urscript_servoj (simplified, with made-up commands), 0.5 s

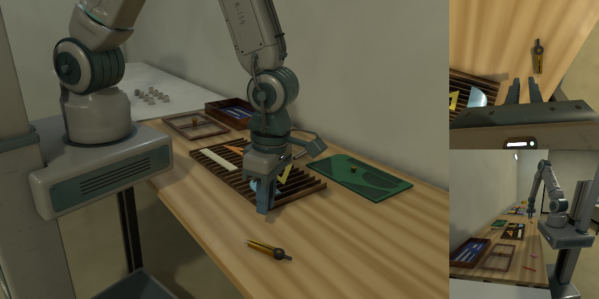R joints 72 33 -2 124 3 24 3, 175 -394 74, 0 1 -100, -98 -19 0, 16. Torso joints 516. Base. Camera -284 -718 437, 67 63 -41, 69 -73 0
servoj([1.2573, 0.5782, -0.0346, 2.1581, 0.0516, 0.4145, 0.0481])
rq_move(217)
set_torso([0.516])
set_base([0.000, 0.000, 0.0000])

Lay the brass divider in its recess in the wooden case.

servoj([1.3563, 0.6860, -0.0262, 2.0723, 0.0351, 0.3889, -0.0510])
set_base([0.000, 0.000, 0.0002])
